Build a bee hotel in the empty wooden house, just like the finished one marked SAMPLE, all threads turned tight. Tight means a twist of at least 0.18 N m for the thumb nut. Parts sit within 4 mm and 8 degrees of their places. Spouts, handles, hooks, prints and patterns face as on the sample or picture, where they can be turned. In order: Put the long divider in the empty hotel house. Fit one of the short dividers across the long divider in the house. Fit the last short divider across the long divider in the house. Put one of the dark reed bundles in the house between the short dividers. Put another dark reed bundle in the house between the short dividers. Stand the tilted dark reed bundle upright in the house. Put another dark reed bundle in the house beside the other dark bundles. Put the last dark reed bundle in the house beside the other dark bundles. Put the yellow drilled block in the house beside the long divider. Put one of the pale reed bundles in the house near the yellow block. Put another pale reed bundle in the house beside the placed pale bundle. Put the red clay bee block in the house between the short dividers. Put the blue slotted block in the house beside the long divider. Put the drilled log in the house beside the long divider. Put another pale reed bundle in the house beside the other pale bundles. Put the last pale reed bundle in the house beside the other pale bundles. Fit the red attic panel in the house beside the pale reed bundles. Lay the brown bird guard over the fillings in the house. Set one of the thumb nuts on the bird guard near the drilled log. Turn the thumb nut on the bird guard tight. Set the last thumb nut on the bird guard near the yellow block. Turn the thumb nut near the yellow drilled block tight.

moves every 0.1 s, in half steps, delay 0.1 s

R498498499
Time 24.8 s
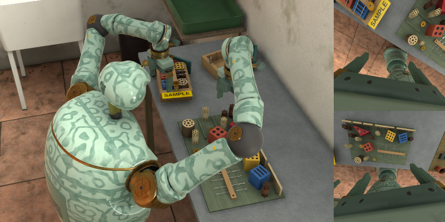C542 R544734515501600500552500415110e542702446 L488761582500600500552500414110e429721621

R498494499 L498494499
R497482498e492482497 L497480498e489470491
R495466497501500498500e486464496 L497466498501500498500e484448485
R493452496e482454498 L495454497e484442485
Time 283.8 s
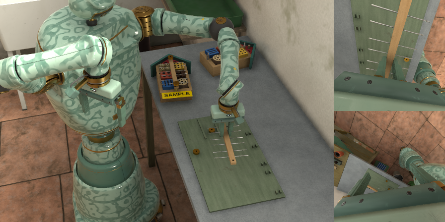C542 R450706476500600500413500550110e382675484 L546783535500600499400500494017e545717605

L515498604502524501500
L517498605502522501500
L516500606502524501500
L516500606500524500500
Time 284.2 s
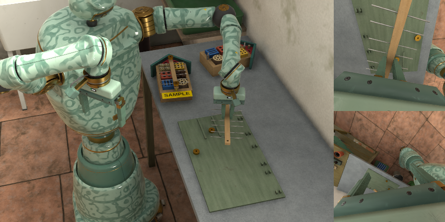C542 R450706476500600500413500550110e382676484 L550783557500600499401500512017e549716627

L515500604500524500500
L515502604503524499500
L517502605503522499500
L517500605502522501500
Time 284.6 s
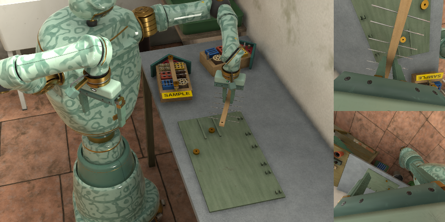C542 R450706476500600500413500550110e382676484 L553783580501600499405501530017e547719650

L517500605502524501500
L517500605502524501500
L515500604502524501500
L515500604500522500500
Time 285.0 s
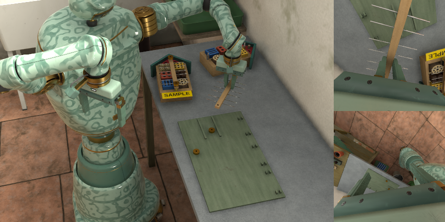C542 R450706476500600500413500550110e382676484 L557783603500600499411500546017e539722671

L517500605501522498500
L517500605503524499500
L516500602502524501500
Re501500498 L516500602500522500500e440516551
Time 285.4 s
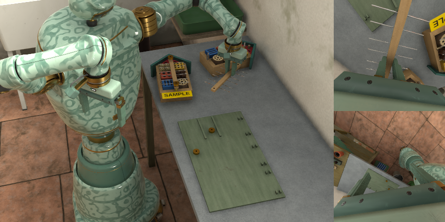C542 R450706476500600500413500550110e382676484 L561783625500600499421501561017e526724687

L516500602501522498500e441520545
L516500602501522498500e442516536
L516500602502522501500e449516531
L516498602502524501500e452516526
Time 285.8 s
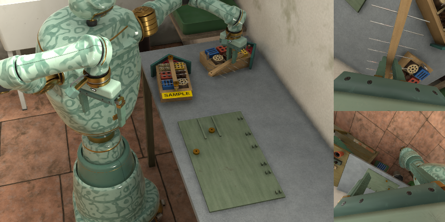C542 R450706476500600500413500550110e382676483 L565783648501600499433501574017e513728697

L516500602501524498500e458516520
L516500602501522498500e464520515
L516500602503522499500
L517504598502526501500
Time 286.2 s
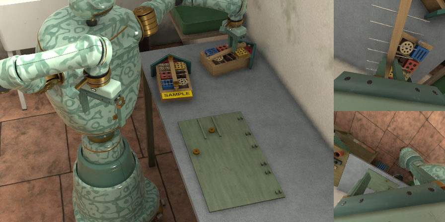C542 R450706476500600500413500550110e382676483 L569783671501600499447501585017e504732702

L517508590500526500500
L512516575501518498500e493520500
L509524556501510498500e497522498
L505526532e499518497
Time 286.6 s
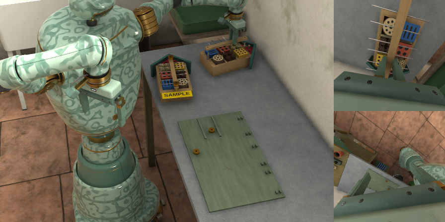C542 R450706476500600500413500550110e382676483 L572786689500600499461501592017e501736703

L503524514
L501514503
hold
hold
